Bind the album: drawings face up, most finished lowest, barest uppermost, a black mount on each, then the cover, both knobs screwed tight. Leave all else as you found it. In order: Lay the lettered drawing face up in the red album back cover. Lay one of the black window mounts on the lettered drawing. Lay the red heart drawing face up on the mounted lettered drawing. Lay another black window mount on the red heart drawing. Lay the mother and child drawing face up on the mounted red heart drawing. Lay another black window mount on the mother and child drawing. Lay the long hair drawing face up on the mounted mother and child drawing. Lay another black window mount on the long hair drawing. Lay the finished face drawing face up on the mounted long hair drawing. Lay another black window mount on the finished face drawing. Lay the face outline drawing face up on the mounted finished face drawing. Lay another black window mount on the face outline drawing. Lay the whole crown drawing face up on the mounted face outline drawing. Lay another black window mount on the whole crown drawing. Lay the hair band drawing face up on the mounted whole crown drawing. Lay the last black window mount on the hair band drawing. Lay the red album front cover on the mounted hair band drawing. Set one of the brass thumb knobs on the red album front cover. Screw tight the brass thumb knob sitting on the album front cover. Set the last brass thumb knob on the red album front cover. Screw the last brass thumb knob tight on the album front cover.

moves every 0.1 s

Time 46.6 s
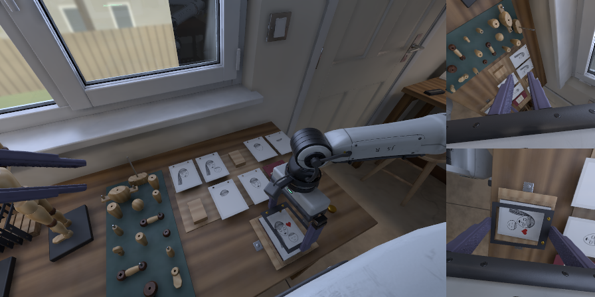C544 R545628304505599488459513590123e614543303 L440565298525577559486442580029e371531208

R501503499
hold
hold
hold
R500510500504500501500
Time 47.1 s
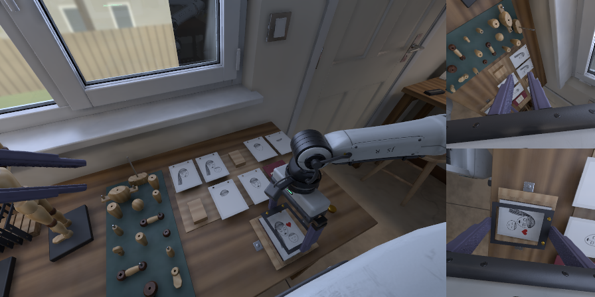C544 R545629304505599488459513590123e614543303 L440565298525577559486442580029e371531208

R499520500507500503500
R499521500508500504500
R500516500507500503510
R500509500504500502500
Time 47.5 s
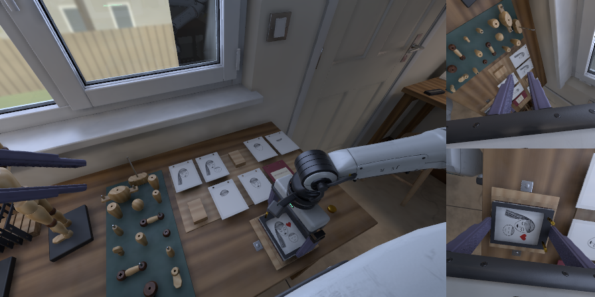C544 R545637304501600499459501591123e615545301 L440565298525577559486442580029e371531208

hold
hold
hold
hold
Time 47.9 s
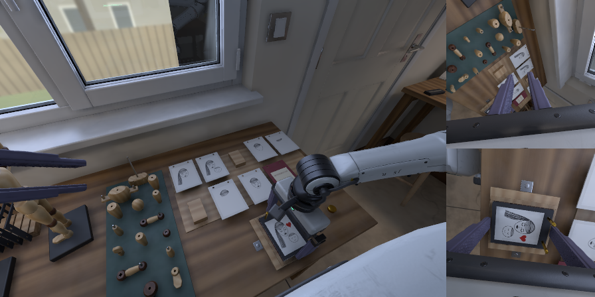C544 R545638304500600500459500591128e616546300 L440565298525577559486442580029e371531208

R500499500 L499500500500499500484
R500492500 L494502499499497499500
R498484502 L487500499498493498500
R492474509 L476483500496486496500
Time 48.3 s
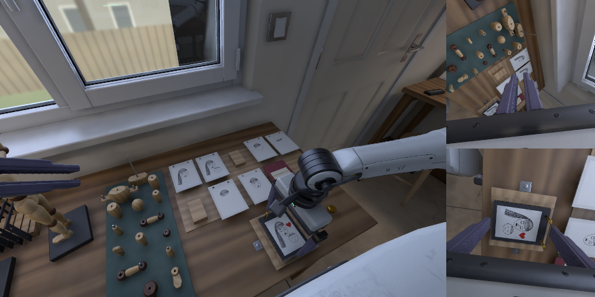C544 R544633305500600500459500591128e616545300 L436565298522577559478445580013e371531206

R484469518 L465462500494480495500
R473479529e475493525 L455452498493477494500
R465492539 L448453496492476494500
R461499543 L445466494492474493500
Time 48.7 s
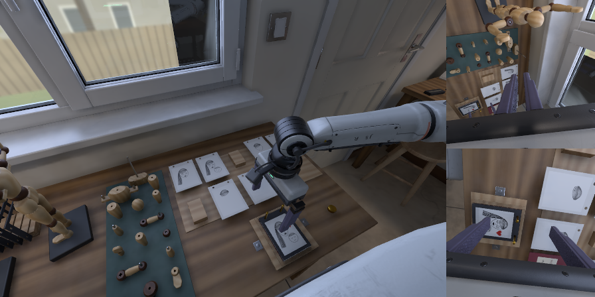C544 R532625319500600500459500591128e607542309 L416545297509582556446456572013e371525205

R460500544 L446481492492473493500e501492494
R460501544 L445494490492473493500e501495492
R460501544 L444503488491474493500
R460501544 L443514486491474493500
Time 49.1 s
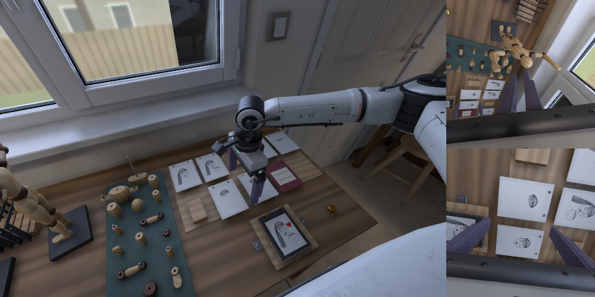C544 R514626338500600499459501591128e588543320 L392543292498589546417473549013e371523201

R461501544 L444522485492474493500
R461501544 L446530485492474493500
R462502543 L448535487492474494500
R467504538 L450541489492474494500
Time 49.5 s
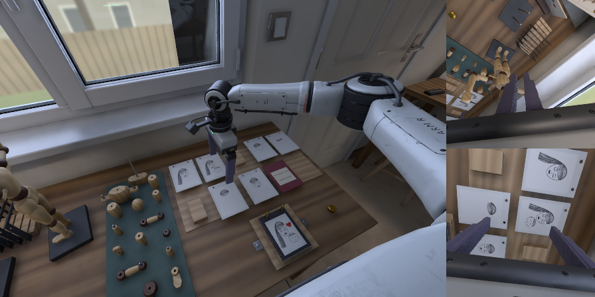C544 R497626356500600499459501591128e566545325 L368557286492594533402487515013e371528197

R473507531 L453545491492475494500
R482511521 L457548494492476494500e499507504
R491514513 L462551498493477495500e499506510
R497512507 L466556503494478496500e499508515
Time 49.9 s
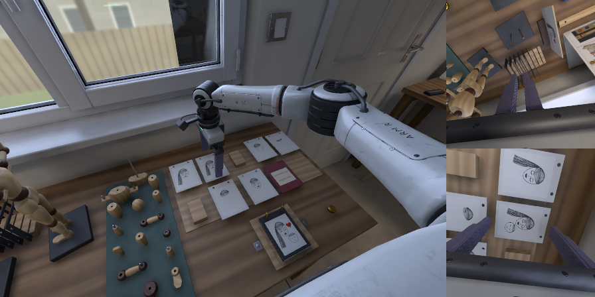C544 R490631364500600499459501591128e553548325 L350579283492598519402496480013e370532199

R500508503501499500500 L470559507494480496500e500510520
L477560509495482496500e500511525
L483558511496485497500e502513525
L489548509498490498500
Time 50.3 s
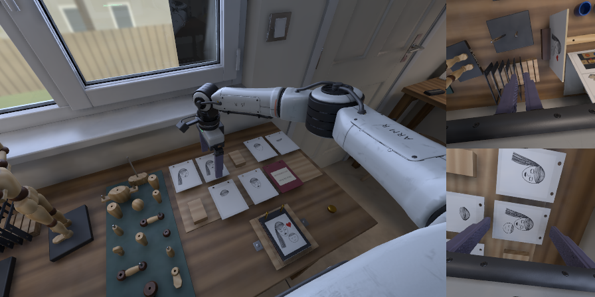C544 R490632364500600500458500591128e552549325 L340605287495599509410499456013e371536209

L494535507499495499500
L498520504500498500500
L500509502
hold
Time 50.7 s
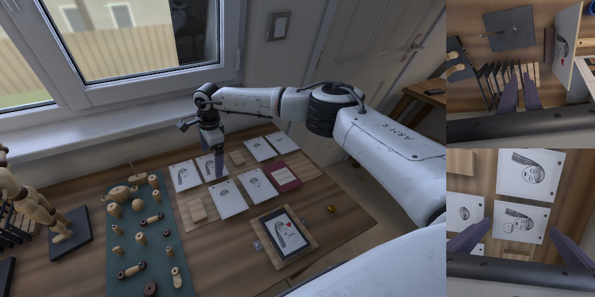C544 R490632364500600500458500591128e552549325 L339612288495600509412500453013e371540213

hold
hold
R500507499 L501505500
R500513498500501500500 L501511500
R500514499 L501517499
